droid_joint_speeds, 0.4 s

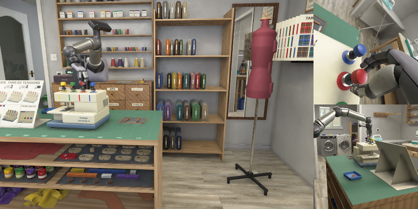R joints 149 43 -93 69 74 -65 -85, 197 -696 262, 0 0 -100, 83 -56 0, 36, tips 12 15 105, 20 63 105, 5 64 105, -8 34 55. Torso joints 791. Base. Camera 722 -1871 388, -7 98 -21, 100 8 0

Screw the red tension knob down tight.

[0.24, 0.73, 0.03, -1.37, -0.40, -0.93, -0.39, 0.70, 0.000, 0.015, 0.000, 0.000, -0.015, 0.000, 0.000, -0.018, 0.000, 0.000, 0.000, 0.000, 0.000, 0.000, 0.000, 0.000]
